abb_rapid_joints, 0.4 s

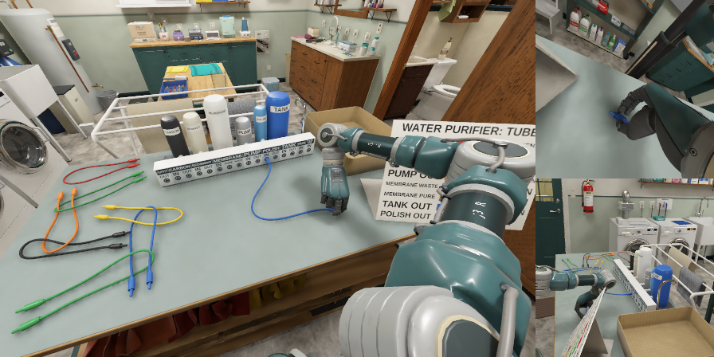R joints 110 86 -124 91 -67 106 43, 316 -463 884, -3 -4 -100, -80 60 0, 15, tips 15 33 124, 23 62 125, 6 64 125, -10 40 65, -21 40 59. Torso joints 653. Base. Head -36 43. Camera 119 -55 1379, 59 -43 -68, -59 -81 0
MoveAbsJ [110.5,85.9,-124.3,90.7,-66.7,105.9,42.6], vmax, fine, tool0;
g_MoveTo 14.6;
Set_thumb [15.2,33.0,123.6];
Set_index [23.3,61.7,125.1];
Set_middle [6.1,63.6,124.6];
Set_ring [-10.0,40.4,65.3];
Set_little [-21.3,39.5,58.8];
Set_torso [652.6];
Set_base [0.0,0.0,0.0];
Set_head [-35.9,42.9];

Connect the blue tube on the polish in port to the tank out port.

MoveAbsJ [108.6,85.1,-125.0,90.0,-66.8,103.6,41.6], vmax, fine, tool0;
g_MoveTo 17.4;
Set_thumb [15.2,30.5,124.5];
Set_index [23.4,63.0,125.1];
Set_middle [6.2,62.4,125.3];
Set_ring [-10.0,40.4,66.4];
Set_little [-21.5,39.6,59.2];
Set_base [0.1,0.0,0.0];
